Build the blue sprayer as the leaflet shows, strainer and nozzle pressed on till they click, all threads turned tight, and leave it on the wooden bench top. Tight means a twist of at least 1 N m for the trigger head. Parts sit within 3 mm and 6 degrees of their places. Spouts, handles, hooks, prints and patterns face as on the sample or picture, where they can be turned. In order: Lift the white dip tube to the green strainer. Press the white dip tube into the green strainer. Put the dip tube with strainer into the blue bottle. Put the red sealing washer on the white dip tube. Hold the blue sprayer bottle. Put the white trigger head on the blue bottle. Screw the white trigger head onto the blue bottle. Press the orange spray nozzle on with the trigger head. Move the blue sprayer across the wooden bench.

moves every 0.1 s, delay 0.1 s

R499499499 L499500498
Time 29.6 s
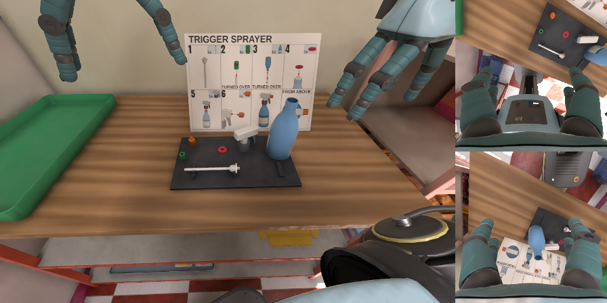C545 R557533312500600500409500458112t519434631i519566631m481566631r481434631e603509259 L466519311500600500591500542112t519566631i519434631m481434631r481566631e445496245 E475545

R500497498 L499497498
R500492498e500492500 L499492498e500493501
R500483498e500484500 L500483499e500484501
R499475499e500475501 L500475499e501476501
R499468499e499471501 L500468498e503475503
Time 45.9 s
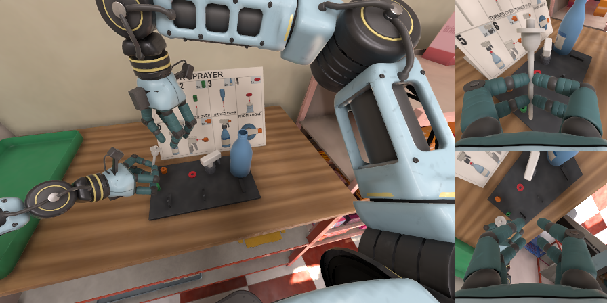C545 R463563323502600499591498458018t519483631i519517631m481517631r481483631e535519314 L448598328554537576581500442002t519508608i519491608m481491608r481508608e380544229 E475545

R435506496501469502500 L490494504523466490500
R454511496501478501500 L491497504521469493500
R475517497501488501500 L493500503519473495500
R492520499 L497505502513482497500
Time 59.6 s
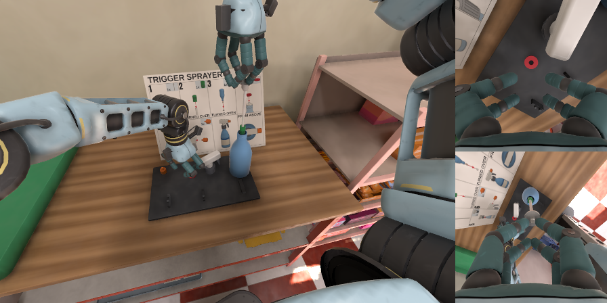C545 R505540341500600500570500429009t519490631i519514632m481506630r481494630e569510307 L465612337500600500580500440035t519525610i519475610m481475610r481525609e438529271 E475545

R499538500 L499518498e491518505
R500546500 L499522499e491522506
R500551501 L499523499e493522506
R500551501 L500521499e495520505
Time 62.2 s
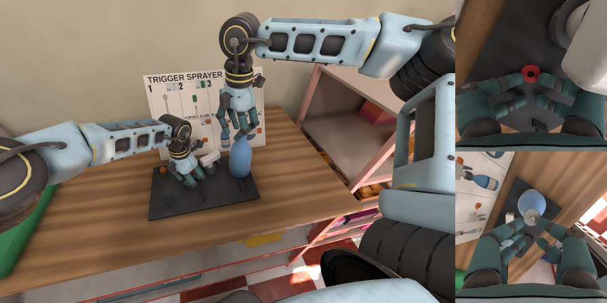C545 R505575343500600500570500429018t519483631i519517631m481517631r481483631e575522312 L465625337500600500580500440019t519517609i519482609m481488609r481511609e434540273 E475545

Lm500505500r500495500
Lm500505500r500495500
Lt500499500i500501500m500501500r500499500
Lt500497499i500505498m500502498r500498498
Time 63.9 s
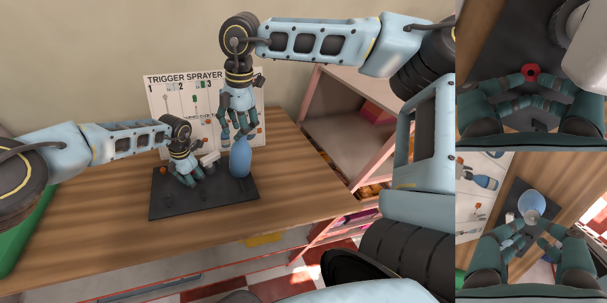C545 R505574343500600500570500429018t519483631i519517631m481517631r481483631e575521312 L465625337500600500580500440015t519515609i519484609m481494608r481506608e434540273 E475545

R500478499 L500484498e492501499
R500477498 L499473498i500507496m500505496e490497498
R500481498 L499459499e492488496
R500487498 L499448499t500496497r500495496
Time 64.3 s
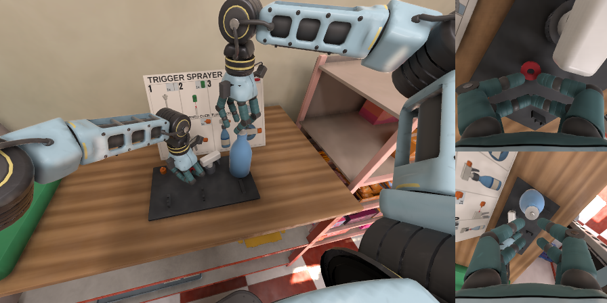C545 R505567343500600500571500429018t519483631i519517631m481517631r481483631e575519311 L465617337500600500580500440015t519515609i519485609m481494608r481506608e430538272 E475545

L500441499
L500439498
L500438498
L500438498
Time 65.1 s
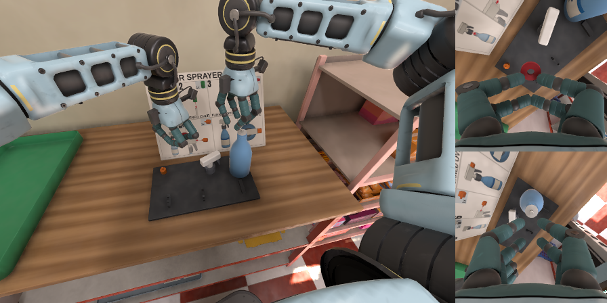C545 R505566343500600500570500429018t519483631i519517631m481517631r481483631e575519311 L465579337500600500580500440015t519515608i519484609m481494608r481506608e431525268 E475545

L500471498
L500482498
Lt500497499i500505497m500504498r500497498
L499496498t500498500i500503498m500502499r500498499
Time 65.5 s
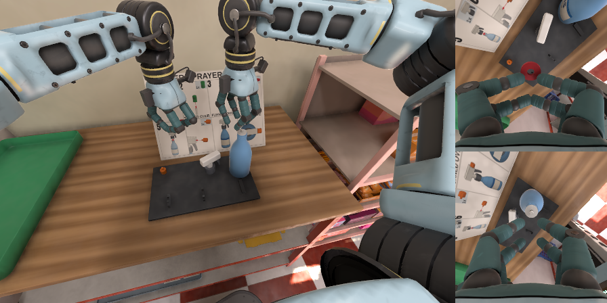C545 R505566343500600500570500429018t519483631i519517631m481517631r481483631e574519311 L465570337500600500580500440015t519515608i519484609m481494608r481506608e434522267 E475545

hold
hold
hold
R499497499 L499498499
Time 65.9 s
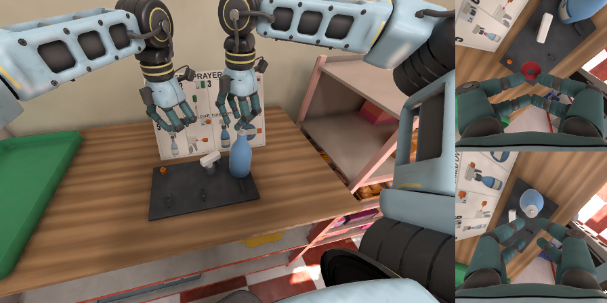C545 R505566343500600500570500429018t519483631i519517631m481517631r481483631e575519311 L465569337500600500580500440015t519515609i519484609m481494609r481506609e434522267 E475545

R499492499e498492500 L499493499e504494500
R499485498e498484500 L500486498e504486500
R500477498e499477500 L500477498e503478500
R500470498e498473500 L500470498e503475501
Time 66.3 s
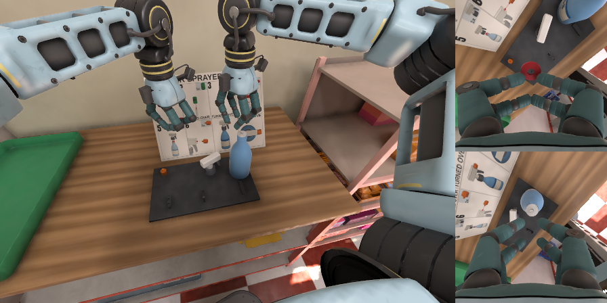C545 R505565343500600500570500429018t519483631i519517631m481517631r481483631e574518311 L465569337500600500580500440015t519515609i519484609m481494609r481506609e435521266 E475545

R500467498e498472500 L499467498e503474501
R499469498e498473500 L499469498e503475501
R499472499e498474501 L499472498e502476501
R499474499e498474501 L499474498e502476501
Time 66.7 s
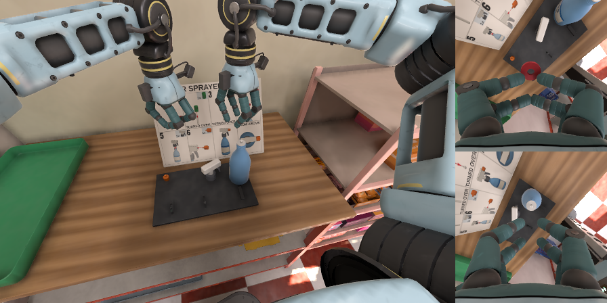C545 R505564343500600500570500429018t519483631i519517631m481517631r481483631e574519310 L465567337500600500580500440015t519515609i519484609m481494609r481506609e435522266 E475545

R499474499e499475501 L499474498e501476501
R500474498e499475501 L499475498e501476501
R500474498e499475501 L499474498e501476501
R500474498e499475501 L500475498e501476501
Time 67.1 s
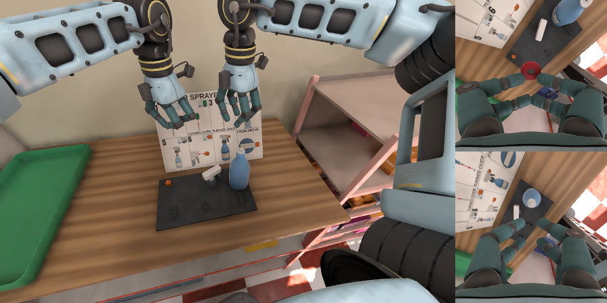C545 R505564343500600500570500429018t519483631i519517631m481517631r481483631e574518310 L465567337500600500580500440015t519515609i519484609m481494609r481506609e435521266 E475545

R499474498e499474501 L500474498e501476501
R499476498e499474501 L500476498e501476502
R499480498e499476502 L499480498e499477502
R500487499e499484502 L499487498e499485502
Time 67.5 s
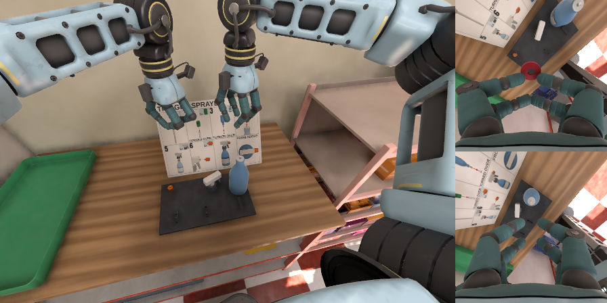C545 R505564343500600500570500429018t519483631i519517631m481517631r481483631e574518311 L465568337500600500580500440015t519515609i519484609m481494609r481506609e435521266 E475545

Re499492501
hold
hold
hold
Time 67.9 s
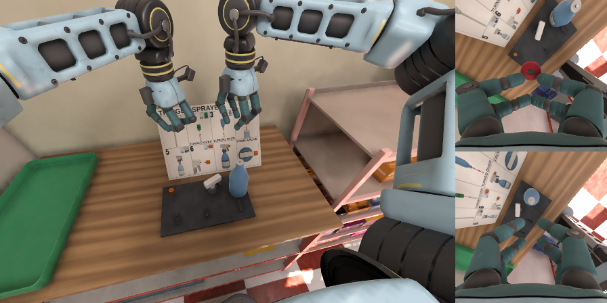C545 R505565343500600500570500429018t519483631i519517631m481517631r481483631e574518310 L465569337500600500580500440015t519515609i519484609m481494609r481506609e435521266 E475545

hold
B500500498
R499499498 B500500489
B499500474
B499500458
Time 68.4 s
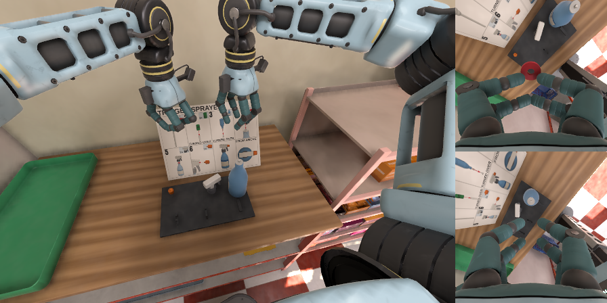C545 R505565343500600500570500429018t519483631i519517631m481517631r481483631e576518310 L465569337500600500580500440015t519515609i519484609m481494609r481506609e436521267 E475545

B499500445
B499500436
B499501431
B499501431
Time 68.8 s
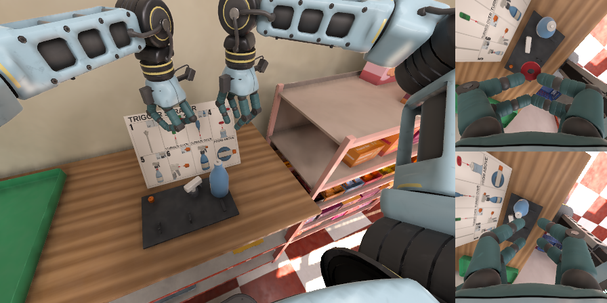C545 R505565343500600500570500429018t519483631i519517631m481517631r481483631e577518308 L465569337500600500580500440015t519515609i519484609m481494609r481506609e436521268 E475545

B498500435
B498500444
B499500456
B500500471
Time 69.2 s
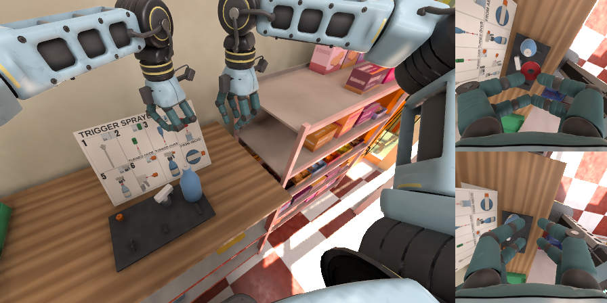C545 R505565343500600500570500429018t519483631i519517631m481517631r481483631e575518309 L465569337500600500580500440015t519515609i519484609m481494609r481506609e435521267 E475545

B500500487
hold
hold
hold
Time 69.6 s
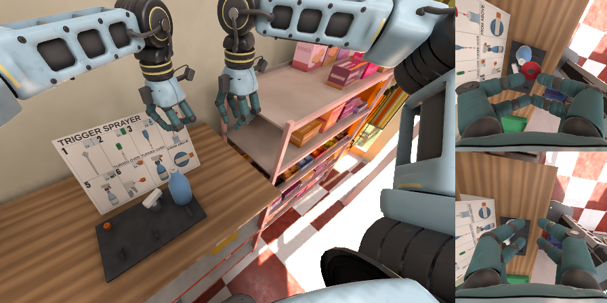C545 R505565343500600500570500429018t519483631i519517631m481517631r481483631e574518310 L465569337500600500580500440015t519515609i519484609m481494609r481506609e435521266 E475545

hold
hold
hold
hold
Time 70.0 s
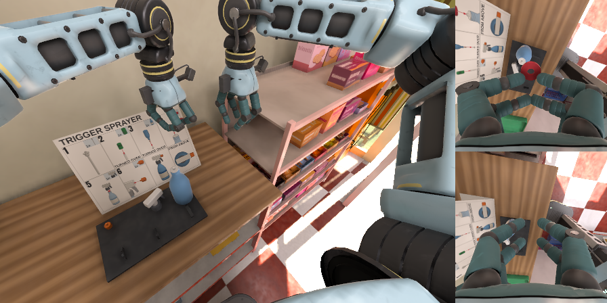C545 R505565343500600500570500429018t519483631i519517631m481517631r481483631e574518311 L465569337500600500580500440015t519515609i519484609m481494609r481506609e435521266 E475545

hold
E507501
E529504
E561508
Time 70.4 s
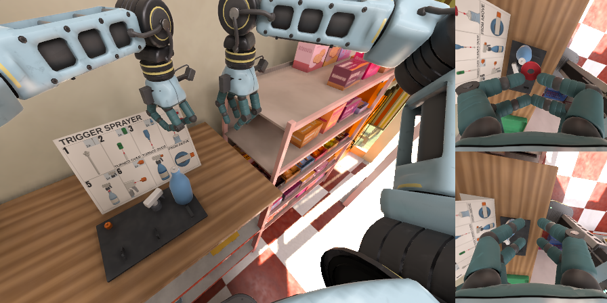C545 R507565343500600500569500428018t519483631i519517631m481517631r481483631e576518309 L467569338500600500579500439015t519515609i519484609m481494609r481506609e435521267 E476545

E592512
E610514
E609514
E588512
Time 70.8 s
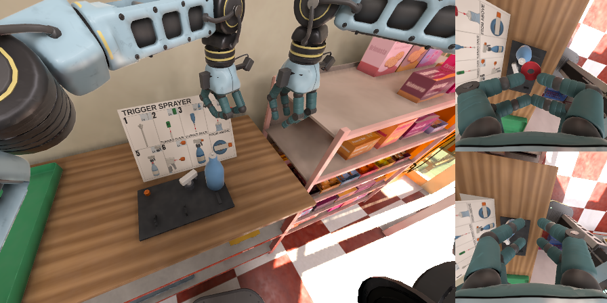C548 R549564332500600500538500407018t519483631i519517631m481517631r481483631e600517276 L510568342500600500551500414015t519515609i519484609m481494609r481506609e454520289 E498548

E554507
hold
Lm500502498r500498498
Lm500501498r500499498
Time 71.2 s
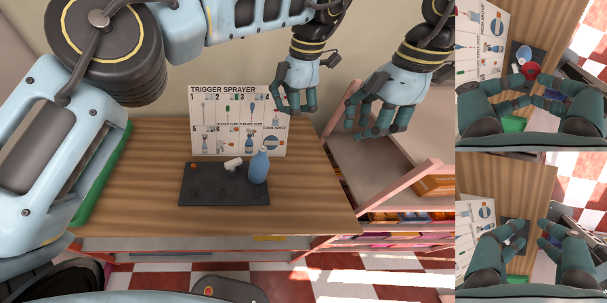C550 R572564318500600500514500401018t519483631i519517631m481517631r481483631e609516251 L537567337500600500529500404015t519515609i519484609m481494609r481506609e470519298 E512550

Lt500498498i500503499
hold
hold
R493507503500502504500 Lm500502499r500498499
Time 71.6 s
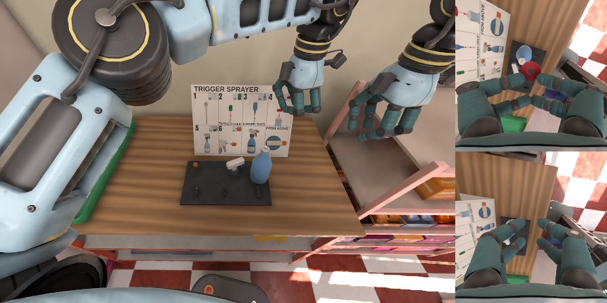C550 R573564317500600500514500401018t519483631i519517631m481517631r481483631e609516250 L537567337500600500528500404015t519515609i519484609m481493608r481506608e471519299 E512550

R487516507499505508500 Lm500501499r500499499
R478530514498508515500 Lm500502499r500498499
R470540519499511521500t500493500i500506500m500506500r500494500
R465547523500514525500t500481500i500518500m500518500r500482500
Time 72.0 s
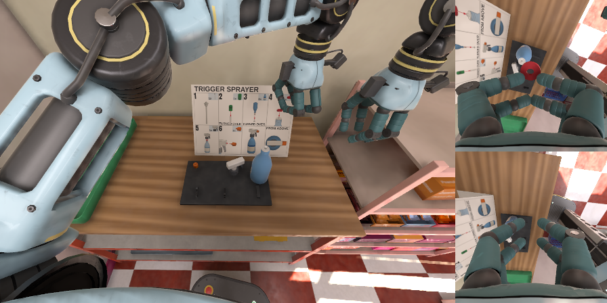C550 R568570321489599499508500400018t519483631i519517631m481517631r481483631e609521254 L537567337500600500528500404015t519514608i519484610m481493608r481506608e471519299 E512550

R462550524501515527500t500471500i500529500m500529500r500471500 L498501499500499500500
R462551524502515528500t500470500i500532500m500532500r500468500 L496509498500492500500
R463553522503516529500t500479500m500523500r500477500e507536511 L494520497500484500500
R469556518505517531500 L490537497500471500500
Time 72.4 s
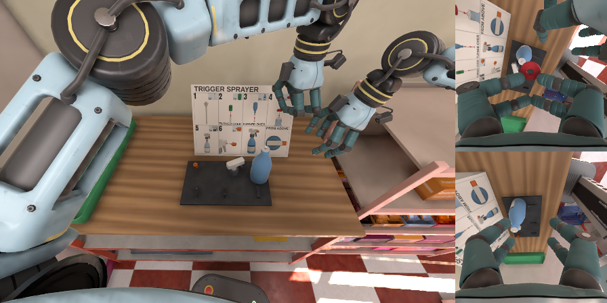C550 R555587329460591503492500400077t519452631i519546632m481546632r481454632e611532259 L537569337500600500533500405015t519514608i519484610m481493608r481506608e469519299 E512550

R476559513507519534500 L487551497500460500500
R486560507510521536500 L485561497500452500500i500504497m500503499r500497499
R495559502512522537500 L484563497500450500500t500498499i500505497m500504498r500496498
R500554498513521534500 L485559496500453500500t500497499m500505498e493508506
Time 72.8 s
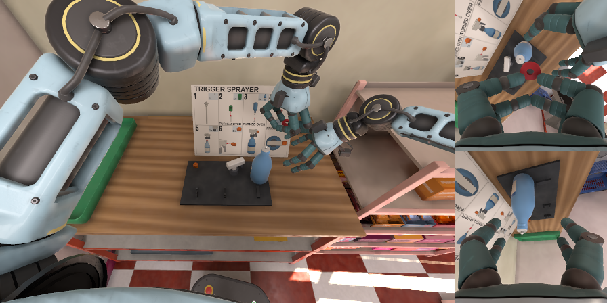C550 R547604334433573517474499403092t519446631i519554631m481553631r481447631e616544257 L534583336500600500566500425015t519514608i519484609m481493608r481506608e466521302 E512550

R503548497513519528500 L486552496500458500500t500497498i500506496m500505497r500495497
R504538497511515521500 L489539497500468499500t500496498i500507496
R503527498509511514500 L491527498501477499500i500507495m500506496r500494496
R501516499505507508500 L495515499501487500500
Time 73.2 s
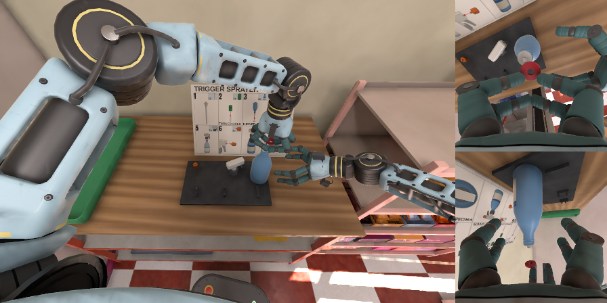C550 R546620334419542541455499411092t519446631i519554631m481554631r481446631e619565247 L530602336500600500594500466015t519515609i519484609m481494608r481506608e463523304 E512550

R500507499 L497507499500494500500
Lt500497499i500505497m500504498r500496498
Lt500498499i500504498m500502499r500498499
hold
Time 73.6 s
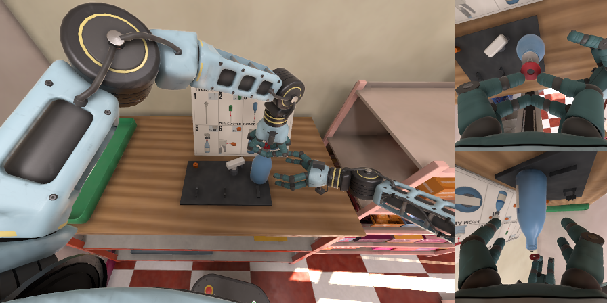C550 R547624334419535547450500414092t519446631i519554631m481554631r481446631e619571244 L529606335500600500597500477015t519515609i519484609m481494609r481506608e463524304 E512550

hold
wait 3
L498500501
L498501503
L498505504
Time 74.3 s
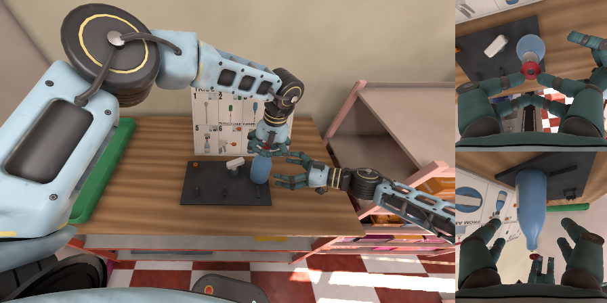C550 R547624334419535547449500414092t519446631i519554631m481554631r481446631e619571244 L529606336500600500597500476015t519515609i519484609m481494609r481506609e463525305 E512550

L499508504
L499509503
L499509502
L499507500
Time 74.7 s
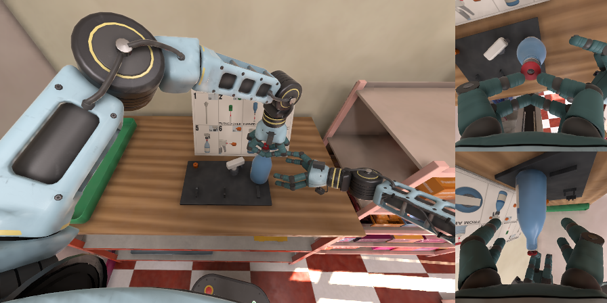C550 R547624334419535547449500414092t519446631i519554631m481554631r481446631e619571244 L529609337500600500597500476015t519515609i519484609m481494609r481506609e464527305 E512550

L499505499
hold
Li500503499r500498499
Lt500499500i500501500m500501500r500499500
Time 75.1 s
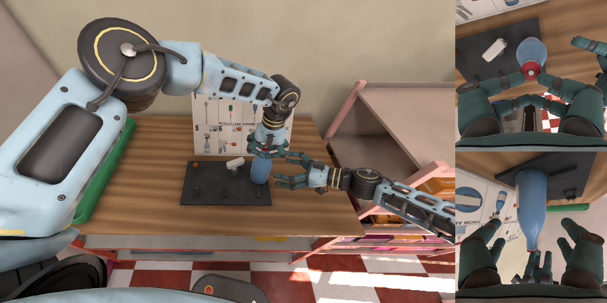C550 R547624334419535547450500414092t519446631i519554631m481554631r481446631e619571244 L529610338500600500597500476015t519515609i519484609m481494609r481506609e464527305 E512550

Lt500501500i500499500m500499500r500501500
Lt500504500i500497500m500497500r500503500
L498500499t500506500i500494500m500495500r500505500
Lt500509500i500491500m500483499r500516499
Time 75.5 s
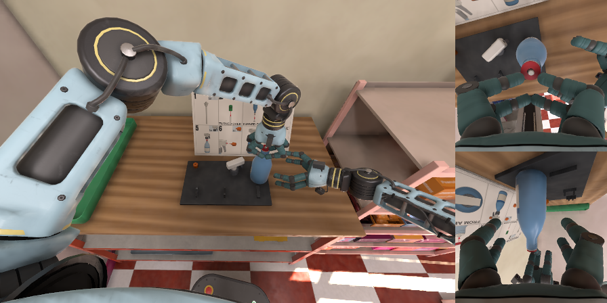C550 R547624334419535547450500414092t519446631i519554631m481554631r481446631e619571244 L529610337500600500597500476020t519518609i519482610m481491609r481509609e464527305 E512550

Lt500506500i500494500r500515500
hold
Lm500495500
L499499499
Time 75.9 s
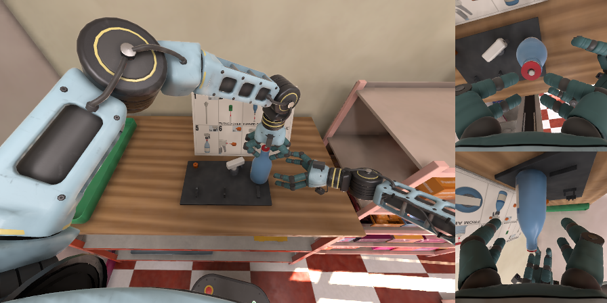C550 R547624334419535547450500414092t519446631i519554631m481554631r481446631e619571244 L529611337500600500597500476032t519524609i519476610m481477609r481522609e464528305 E512550

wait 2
L499498499
L499493499
L499485499
L498477499
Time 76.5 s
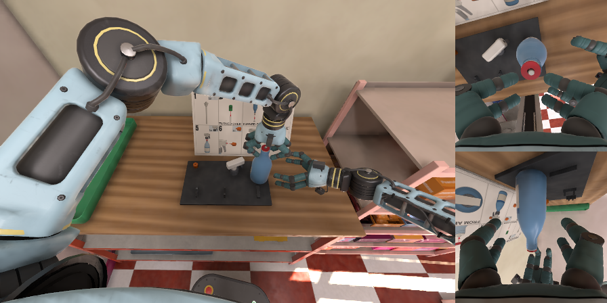C550 R547624334419535547450500414092t519446631i519554631m481554631r481446631e619571244 L529609337500600500597500476032t519524609i519476610m481476609r481524609e464527305 E512550

L498473499
L498475498
L499480499
hold
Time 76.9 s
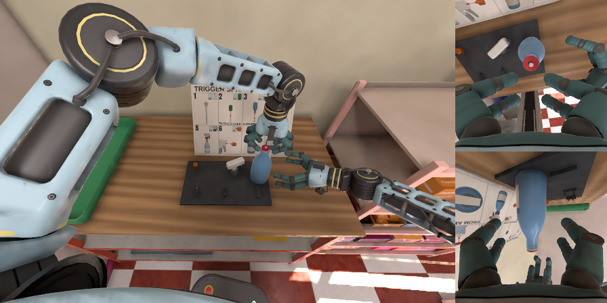C550 R547624334419535547450500414092t519446631i519554631m481554631r481446631e619571244 L529601337500600500597500476032t519524609i519476610m481476609r481524609e463523304 E512550

hold
L498498499
hold
hold
hold
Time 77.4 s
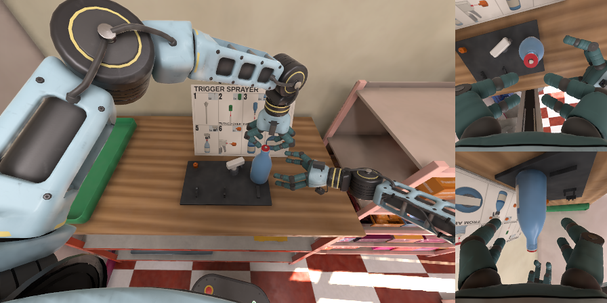C550 R547624334419535547450500414092t519446631i519554631m481554631r481446631e619571244 L529599337500600500597500476032t519524609i519476610m481476609r481524609e463523304 E512550

Lt500502502i500498502m500498502r500502502
Lt500511512i500489512m500489512r500511512
Lt500524520i500474521m500474521r500526521
Lt500536518i500466519m500466519r500534519
Lt500531510i500469511m500469511r500531511
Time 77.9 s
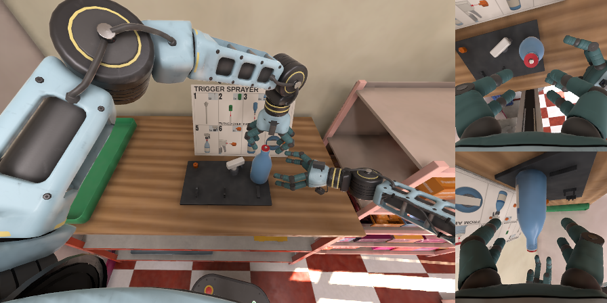C550 R547624334419535547450500414092t519446631i519554631m481554631r481446631e619571244 L529599337500600500597500476076t519547629i519455628m481455628r481545628e463523304 E512550

L499499499t500518503m500481504r500519504
Lt500507500i500489500m500489500r500511500
Lr500505500
Li500498500
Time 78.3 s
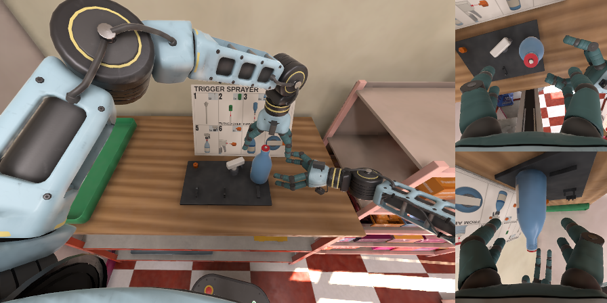C550 R547624334419535547450500414092t519446631i519554631m481554631r481446631e619571244 L529599337500600500597500476112t519566631i519434631m481435631r481565631e463523304 E512550

L497500500500495500500t500488500i500512500m500512500r500488500
L494500502500486500500i500512500r500488500
L488501504501472500500t500489500i500511500m500512500r500489500
L482502507501457500500t500490499i500510499m500511499r500490499e491497502
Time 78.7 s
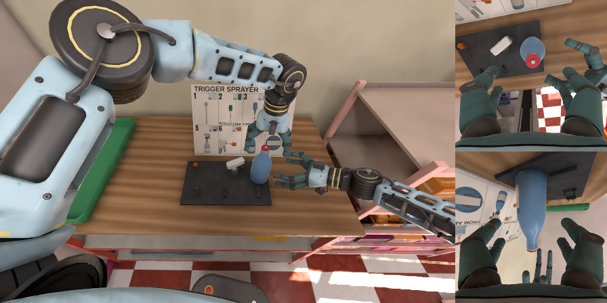C550 R547624334419535547450500414092t519446631i519554631m481554631r481446631e619571244 L527599338500600500600500490093t519554631i519445631m481445631r481555631e462522304 E512550

L478503509500446500500t500489500i500511500m500511500r500489500e486501505
L476503511500439500500t500489500i500511500m500512500r500489500e483504507
L475504512500436500500t500488500i500511500m500512500r500488500e482505507
L475504512500435500500t500489500i500511500m500512500r500489500e481506507
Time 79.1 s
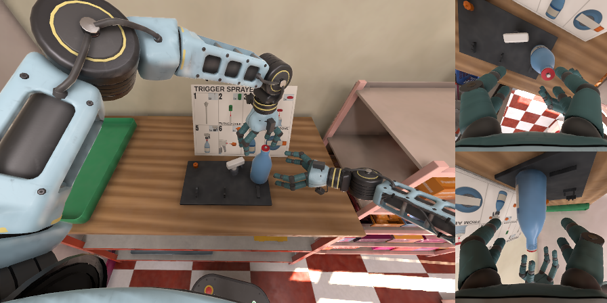C550 R547624334419535547450500414092t519446631i519554631m481554631r481446631e619571244 L520601342500600500584500554069t519541631i519457631m481458631r481543631e456522305 E512550

L475504511500435500500t500488500i500511500m500512500r500489500e483504505
L475503511500435500500t500495500i500512500m500511500r500489500e482505505
L475504511500435500500t500495500i500505500m500505500r500495500e482507506
L475506511500435500500t500496500i500505500m500504500r500495500e483508506
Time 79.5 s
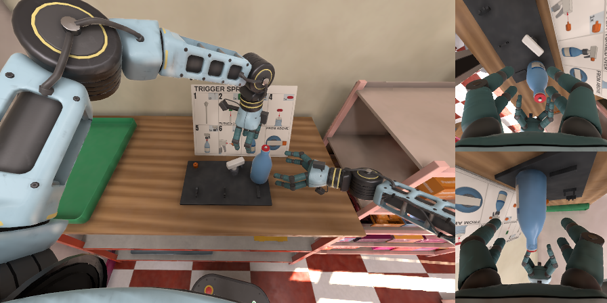C550 R547624334419535547450500414092t519446631i519554631m481554631r481446631e619571244 L512602346501600500524500597047t519531631i519468631m481470631r481532631e450523307 E512550

L477517511500440500500t500497499i500504499m500504499r500496499e485515508
L481534508500451500500t500494499i500510498m500510498r500490498e492522510
L487547505500466501500t500498499i500503499m500503499r500497499e495531511
L492550502500481500500t500501500i500500501m500498500r500500501e500533511
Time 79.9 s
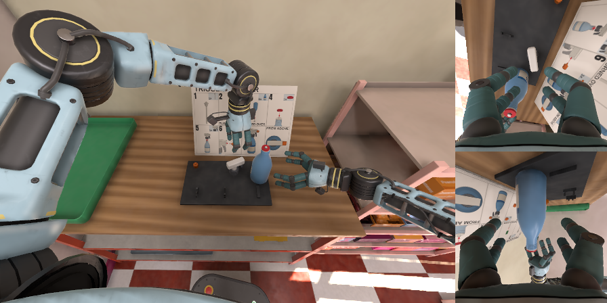C550 R547624334419535547449500414092t519446631i519554631m481554631r481446631e619571244 L506612349500600500464500593036t519526630i519475630m481476630r481525630e446529310 E512550

L496543500t500502501i500497501m500496501r500503501
L498532499
L499520499
hold
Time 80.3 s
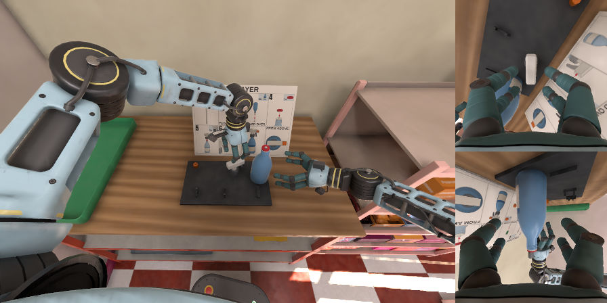C550 R547624334419535547449500414092t519446631i519554631m481554631r481446631e619571244 L505624350500600500457500590040t519528631i519472631m481472631r481528631e446537312 E512550

hold
hold
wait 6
R495502501501500500500t500504500i500496500m500496500r500504500 L499504499500501500500
R490504504 L499508499
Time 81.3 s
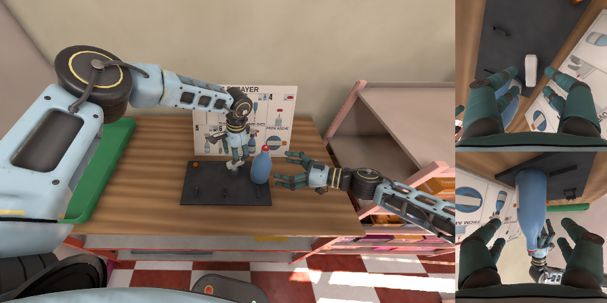C550 R547624334419535547450500414092t519446631i519554631m481554631r481446631e619571244 L505625350500600500458500591040t519528631i519472631m481472631r481528631e446537312 E512550

R483509508t500504500i500496500m500496500r500504500 L499510498
R477512512t500504500i500496500m500496500r500504500 L499510499500501500500
R473515514i500494500m500494500r500506500 L499512499
R472515515t500514500i500478500m500479500r500521500 L498514499e501513502
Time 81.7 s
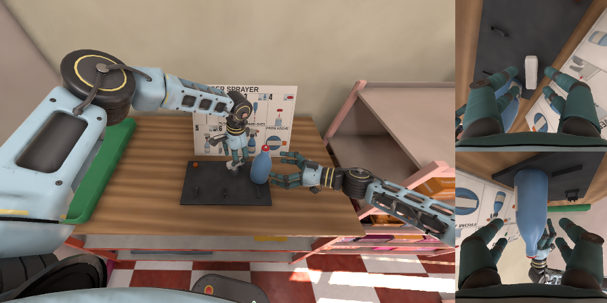C550 R543626336419534547450500414084t519450631i519550631m481550631r481450631e617574248 L505628350500600500459500591040t519528631i519472631m481472631r481528631e447539312 E512550

R475514513t500505500i500493500m500493500r500507500 L498518499e500519503
R478512511t500499500i500503500m500503500r500497500 L498521499
R484509508 L499519499
R488506505m500508499 L500514499
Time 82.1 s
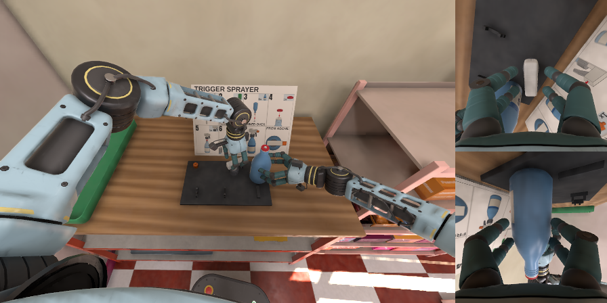C550 R534632342419534547450500413070t519456632i519542632m481542632r481458632e610579255 L505635350500600500459500591040t519528631i519472631m481472631r481528631e447545313 E512550

L500508498
Rm500501500
R498500499 L499501499
hold
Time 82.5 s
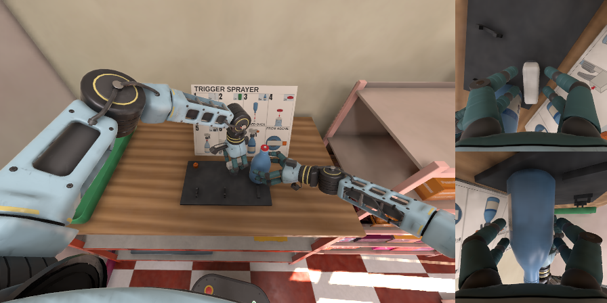C550 R532633343419534548450500414077t519454632i519547632m481547631r481454632e609580256 L505638349500600500459500591040t519528631i519472631m481472631r481528631e448546313 E512550

Rt500504500i500496500m500495500r500503500 Lt500494500i500505500m500505500r500495500
R499499499500500501500m500496500
Rm500496500r500504500 Lt500494500i500505500m500505500r500495500
R500499499t500504500i500496500m500496500r500504500 Lt500494500i500505500m500505500r500495500
